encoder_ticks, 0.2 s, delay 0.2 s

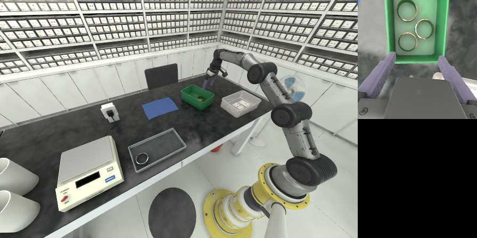R joints 11 51 6 40 1 68 -22, 656 -130 973, 26 -4 -97, 17 -98 9, 80. Camera 71 458 1410, 62 -36 -69, -51 -86 0
2178,2633,2113,2503,2056,2820,1800,80

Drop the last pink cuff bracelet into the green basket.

done
